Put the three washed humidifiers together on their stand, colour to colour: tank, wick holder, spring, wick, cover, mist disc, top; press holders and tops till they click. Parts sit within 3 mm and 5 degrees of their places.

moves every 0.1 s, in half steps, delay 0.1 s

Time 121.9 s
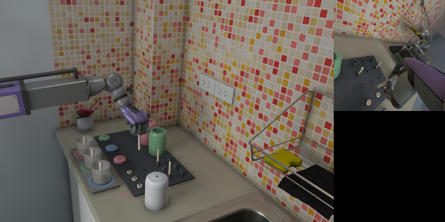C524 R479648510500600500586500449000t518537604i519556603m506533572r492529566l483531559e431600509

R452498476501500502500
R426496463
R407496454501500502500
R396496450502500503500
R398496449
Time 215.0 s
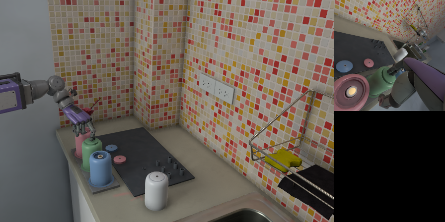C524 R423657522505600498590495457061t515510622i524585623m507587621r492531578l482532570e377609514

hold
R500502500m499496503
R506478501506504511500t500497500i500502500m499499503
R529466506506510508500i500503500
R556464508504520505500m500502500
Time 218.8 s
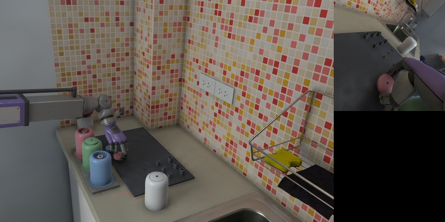C524 R458678530500600500563500422048t515514622i524577623m506576623r492529569l484530560e417624533

R475422506r500499496l501501498
R455422513
R433424520
R412428525r500500497l500501499
R400438529
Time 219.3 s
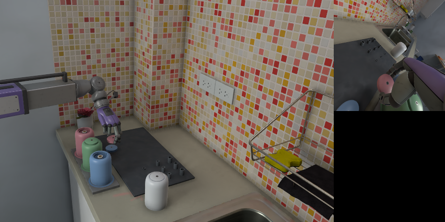C524 R447659533501600500563500422048t515514622i524577623m506576623r492528566l484531557e405608536

R394448531
R392450532
R407464529
R431484521
R457500512
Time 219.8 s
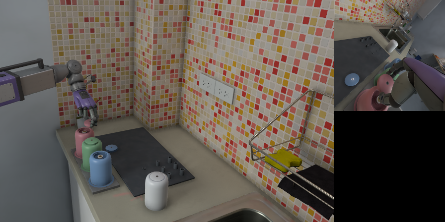C524 R422648540501600500563499423048t515514622i524577623m506576623r492528564l483531556e384600541

hold
R494502499
hold
hold
R502518499
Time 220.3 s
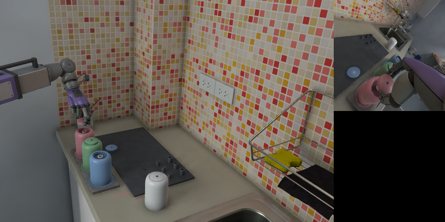C524 R418648542500600500563500422048t515514622i524577623m506576623r492528564l483531556e382600541

R500536497
R500542497
R500536497
R500526497
R500518497t501510499i500495500m500494499r500501499
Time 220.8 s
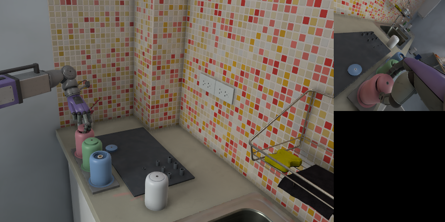C524 R418657542500600500563500422048t515514622i524577623m506576623r492528564l483531556e382607541

Rt500503500i500498500m500498500r500500499
Rt500499500i500501500m500501500r500499500
Rr500499500
Ri500501500m500501500
Rt500499500i500501500m500501500
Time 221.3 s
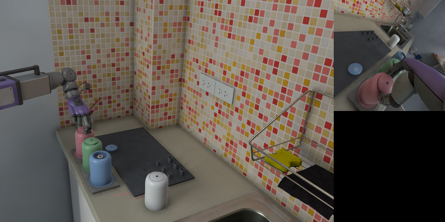C524 R418658542500600500563500422051t515512622i524578623m506578623r493527565l483531556e382608541

Rt500497500i500503500m500503500
Rt500494499i500506500m500508499r500500503l500499504
Rt500497499r499502507l499500505
Rt500500499m500504500l499500509
Rt500502500r499501504l500500505
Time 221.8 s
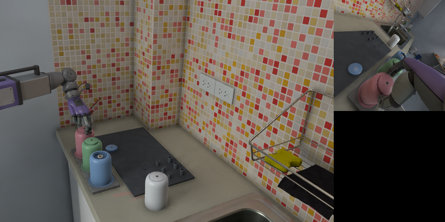C524 R418658542500600500563500422062t515508621i524584623m506586623r492529570l482531562e382608541

Rr500501504l500500506
Rr500501503l500500505
Rt500501500r500501503
Rr500501503l500501502
Rl500501502
R498492501
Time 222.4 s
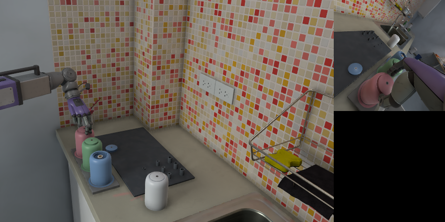C524 R418658542500600500563500422060t515510622i524584623m506585623r492531577l482531568e382608541

R495476504r499501501l500501502
R488472514
R477482527
R472498533
R474508529
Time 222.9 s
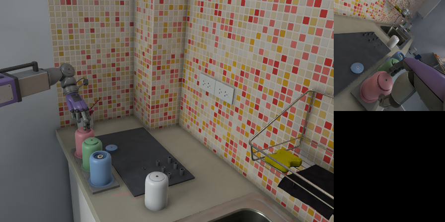C524 R415655546500600500563500422060t515510622i524584623m506585623r491532578l482532570e379605545

R481514519
R493518508
R498522501
R500528500m500497500
R500528500
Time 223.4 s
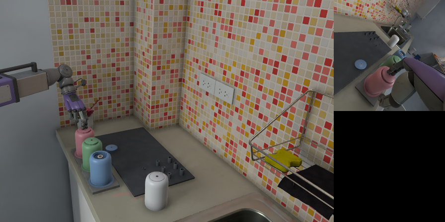C524 R412657549502600498563497422060t515510622i524584623m506587622r491532578l482532570e377608548

R500528500i499501500
Rm500496502
hold
hold
R502502499m500495503
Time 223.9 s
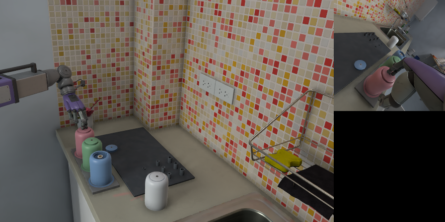C524 R412657549504600497563495423061t515510622i524585623m507587621r491532578l482532570e376608549

R507480500t500497500i499504500m500497503
R528466501508502507500m499498502
R551464502505504504500m500502500
R575490504504506502500m500503499
R592518507503508500500i500499500
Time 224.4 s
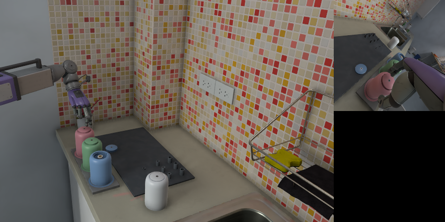C524 R421652550500600500561500421065t515507622i523589623m506586624r491532578l482532570e386603550

R599540509502508499500
R592552507
R576564506500504500500
R560572503500504500500
R538580502500504497500
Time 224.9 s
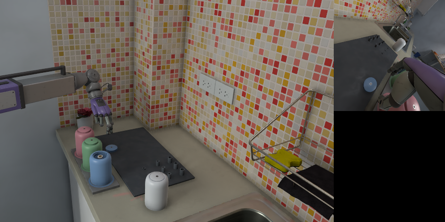C524 R442666552499600500557500418065t515507622i523588623m506588623r491532578l482532570e406614554

R522582499
R509572498502502499500
R504554499
R500532497
R499512498500500500500
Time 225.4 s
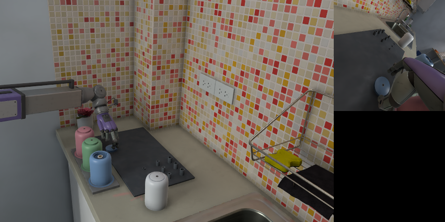C524 R445682552500600500556500417065t515507622i523588623m506588623r491532578l482532570e409628555

hold
hold
hold
R499508498
R500518497i501498500m500498499
R500522497t500504500i501494500m500495499
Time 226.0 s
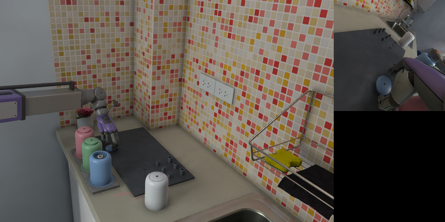C524 R445684552500600500556500417065t515507622i523587623m506587623r491532578l482532570e409630555

R500520497t500507500i500491500m500492500
R499512498t500510500i500490500m500490500
Rt500509500i500495500m500490500
Rt500502501i500499500m500495500
Rt500499500i499498500m500499500r500500499
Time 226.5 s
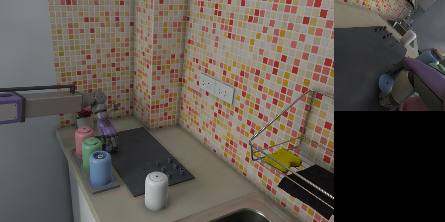C524 R445687552500600500556500417050t515513623i524578623m506578623r491532578l482532570e409633555

Rt500505499i499496500m500497499r500499496l501500498
Rt501510498i499494499m500495498l502499496
Ri500495500r501499496
Rt501512498i500492500m500492499r500499496l502500496
Rt500512498r500499496l501500496
R500486497i499491499r500499496l501499496
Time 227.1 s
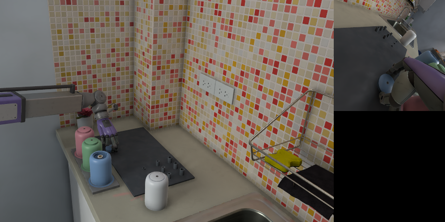C524 R445687552500600500556500417048t515514622i524577623m506577623r491530573l483531564e409633555

R499464498i499492499r500499496l501499496
R500442497r500499496l501500496
R500428493500496500500r500499496
R501424484500494500500r500499496l500500498
R499426476500492500500r500500496l500500498
